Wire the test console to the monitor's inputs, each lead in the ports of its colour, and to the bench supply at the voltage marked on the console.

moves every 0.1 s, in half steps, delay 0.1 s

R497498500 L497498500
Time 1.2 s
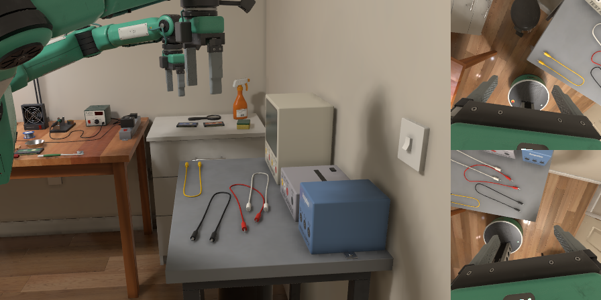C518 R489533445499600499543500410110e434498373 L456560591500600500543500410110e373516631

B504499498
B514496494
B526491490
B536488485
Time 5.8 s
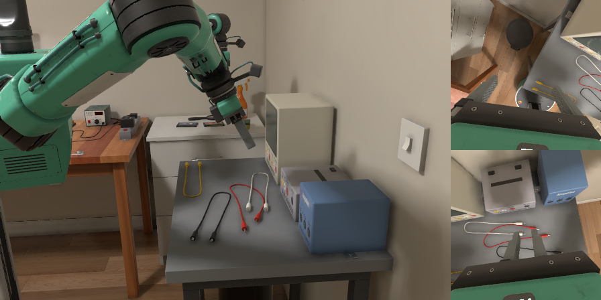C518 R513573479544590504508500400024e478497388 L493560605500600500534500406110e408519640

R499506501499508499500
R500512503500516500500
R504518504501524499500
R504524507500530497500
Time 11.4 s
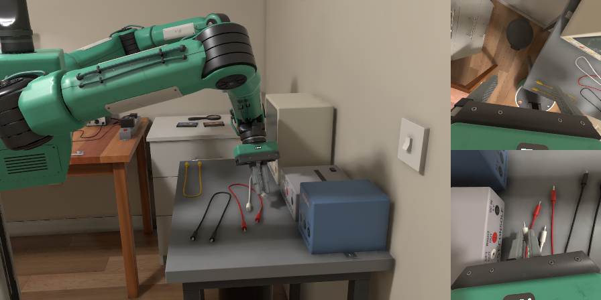C518 R522608491517587453406500466010e499515435 L493560605500600500534500406110e408518640

R500474506503464500500
R499476507503464500500
R499478510501464501500
R497484514500464500500
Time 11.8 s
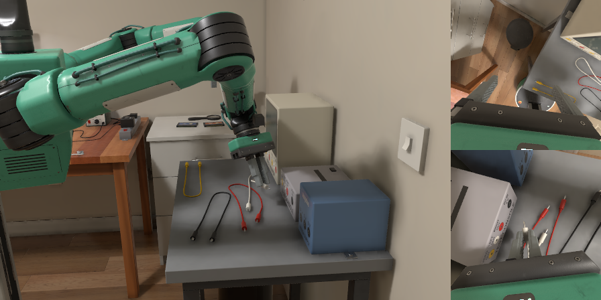C518 R522603493528588461419500441010e498511432 L493560605500600500534500406110e408518640

R496490518500464500500
R496496521501464501500
R496500521501464501500
R499504516501464501500
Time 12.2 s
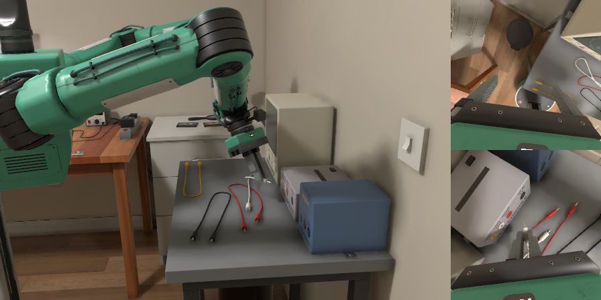C518 R521602497537588471439500421010e497510431 L493560605500600500534500406110e408518640

R500506511501462501500e499498490
R501510507501462501500
R504510504500464500500
R506512503500464500500
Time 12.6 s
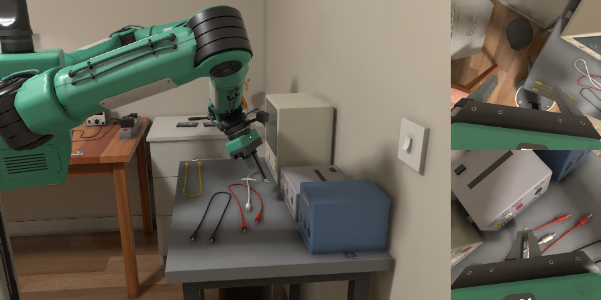C518 R522604499543589483464500407010e497510427 L493560605500600500534500406110e408518640

R504510504501464501500
R503510503500464503500
R503510503499464501500
R503510503500468500500
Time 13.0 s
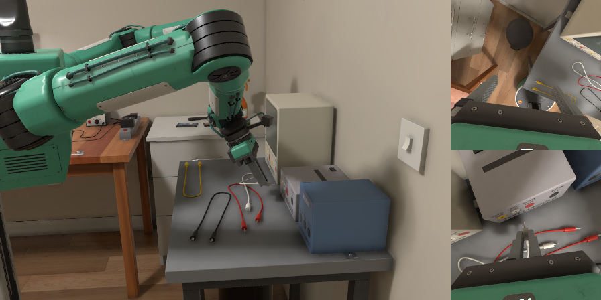C518 R523607501545589495491499400010e497512422 L493560605500600500534500406110e408518640

R503508503500474500500e501518479
R501504501500480500500e503526480
R500502500501488501500
Re503514492
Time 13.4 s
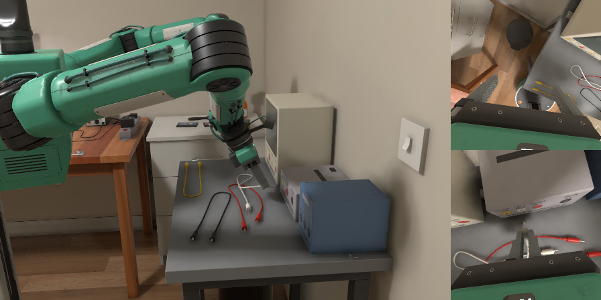C518 R524609501544590503507500400010e497515418 L493560605500600500534500406110e408519640

R499498499500498500500
hold
hold
hold
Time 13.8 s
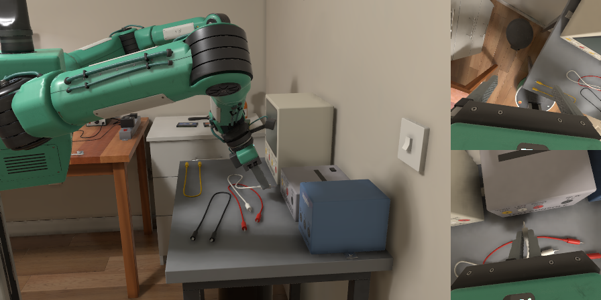C518 R524609501544590503508500400010e497516417 L493560605500600500534500406110e408518640

hold
R508498500
R517500500
R521500499
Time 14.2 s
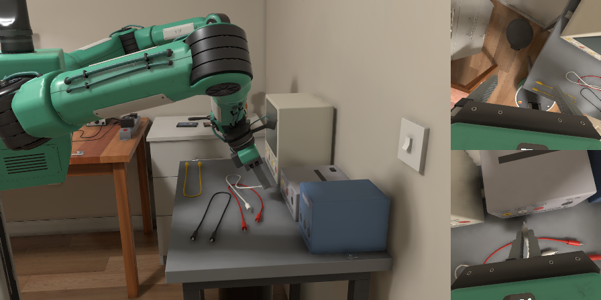C518 R526609501544590503508500400010e497516417 L493560605500600500534500406110e408518640

R521498499
R520498500
R518498501
R518496501
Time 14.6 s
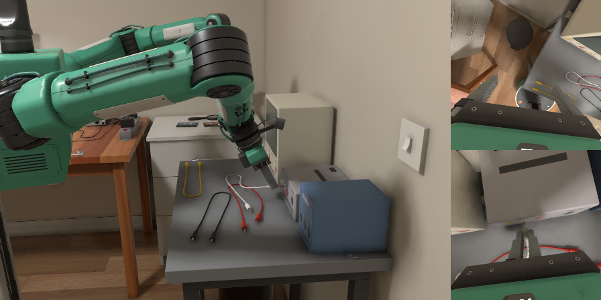C518 R530609502544590503507500400010e497517417 L493560605500600500534500406110e408518640

R520496500
R523494500500502497500
R523494500
R523494500
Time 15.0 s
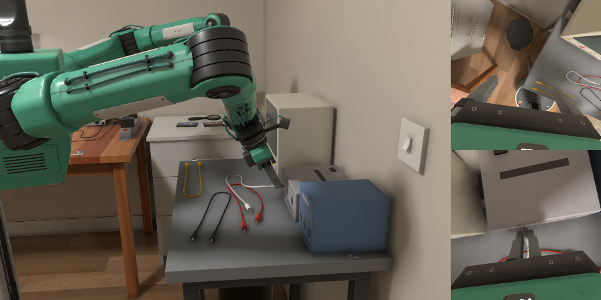C518 R532609502542591502507499400010e498518418 L492560605500600500534500406110e408518640

hold
R514496500
R507498499
R501498499
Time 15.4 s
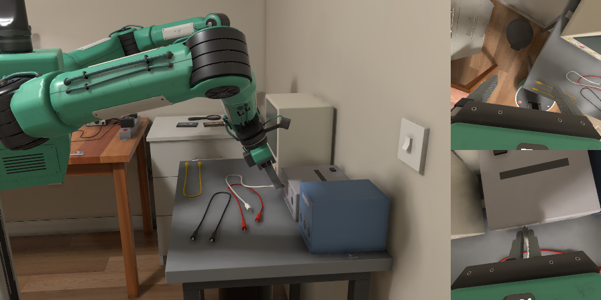C518 R532609502544590502507499400010e498518418 L493560605500600500534500406110e408518640

R499498499
hold
R501498499
hold
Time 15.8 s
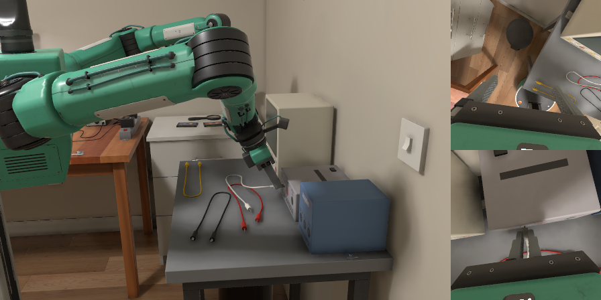C518 R532609502545590502507499400010e498517418 L493560605500600500534500406110e408518640

hold
hold
R501498499500500500514
hold
hold
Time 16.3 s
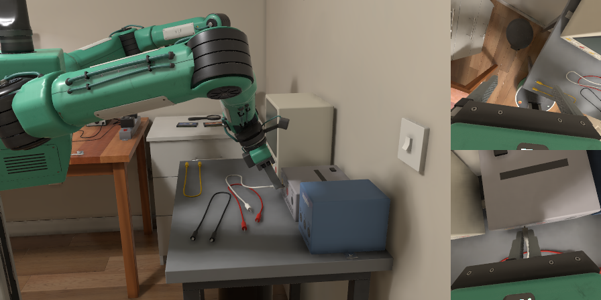C518 R532609502544590502507499400021e498518418 L493560605500600500534500406110e408518640

hold
R496494499
R493486499501502499500
R489478497501506499500
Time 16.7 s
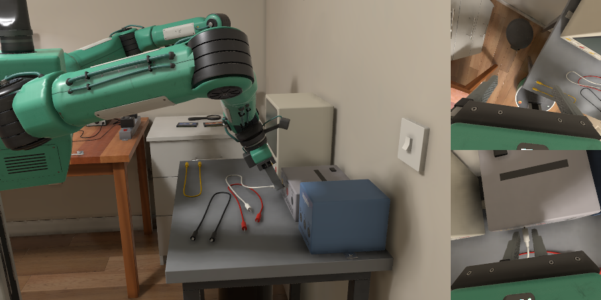C518 R532608502545590502507499400024e497517417 L493560605500600500534500406110e408518640

R484474496500514500500
R482476496500522500500
R482482496500530497500
R480488494500534497500e501486530
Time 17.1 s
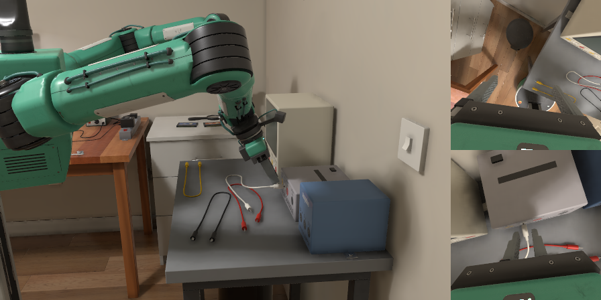C518 R529604501545589497493500400024e497514419 L493560605500600500534500406110e408518640

R477490494500536500500e503490531
R479492493500538500500
R479494493499538499500
R479498490499536499500
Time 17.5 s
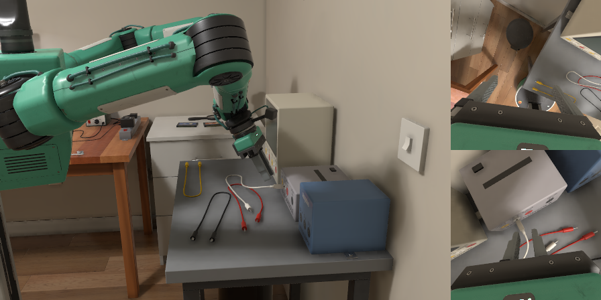C518 R525602500543589484466500406024e498513425 L493560605500600500534500406110e408518640

R480500492500536497500
R480502489500538497500
R480504489500538500500
R480506489500536500500
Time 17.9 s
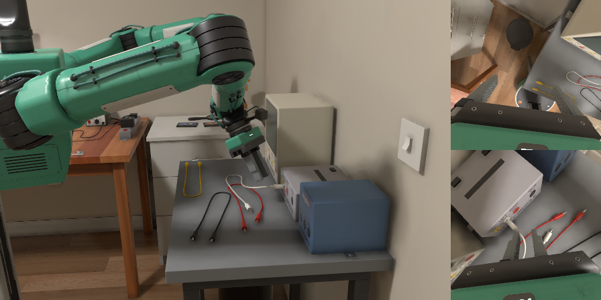C518 R521602498538588471441500420024e498514430 L493560605500600500534500406110e408518640

R480508486499536499500
R480508486499538499500e503506520
R479508487499538499500
R477506489499536499500
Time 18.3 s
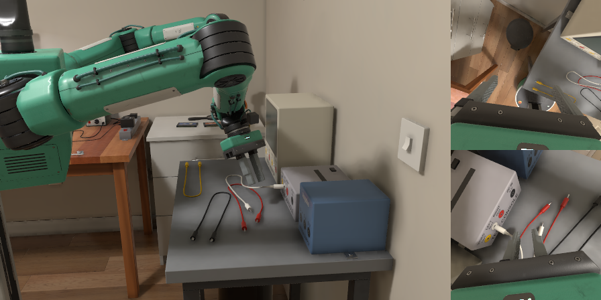C518 R517604495529587461420500440024e499515433 L493560605500600500534500406110e408518640

R480508489500536500500
R480508489500536500500
R482506490499532499500
R486504492497524500500
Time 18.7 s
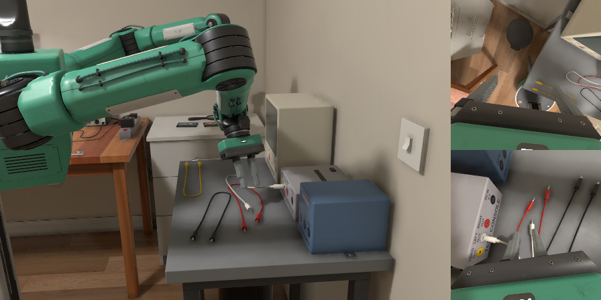C518 R513606493518587454407500464024e500518435 L493560605500600500534500406110e408518640

R489502494500516500500
R493500496500508500500
hold
hold
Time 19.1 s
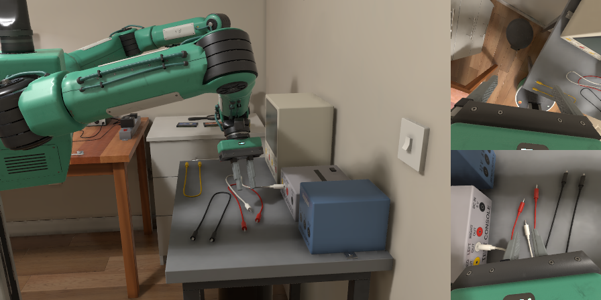C518 R511607492513586451403500474024e500518435 L493560605500600500534500406110e408518640

R499502499504500501500
R500506497511500503500
R501514493518500504500
R503520492521500504500
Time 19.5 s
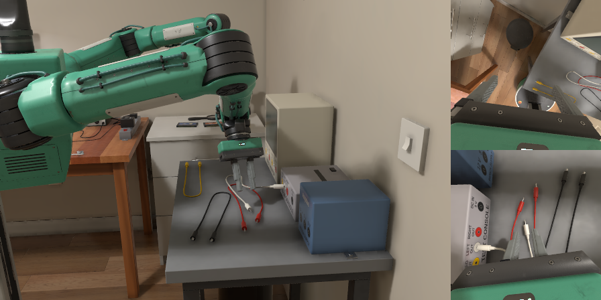C518 R511608492512589456403500474024e500520430 L493560605500600500534500406110e408518640

R501528490517500506500
R500534492513500504500
R501532493
R500524494e503512503
